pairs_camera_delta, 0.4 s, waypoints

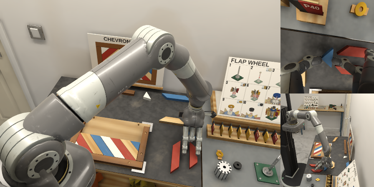R 238 198 1126, -2 76 64, -7 64 -76, 27, tips 0 -27 158, 30 117 164, 0 23 160, -30 114 165. Base. Camera 1794, 3 -73 -69

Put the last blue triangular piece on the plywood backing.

position x=-47 y=-26 z=-32 rotation rx=+1.2 ry=-25.0 rz=-23.2 grip=-15 thumb thumb_x=+0 thumb_y=+2 thumb_z=-1 index index_x=+0 index_y=-3 index_z=+2 middle middle_x=+0 middle_y=-4 middle_z=-1 ring ring_x=+0 ring_y=-3 ring_z=+2 | base forward=+0 left=+0 turn_left=+0.0
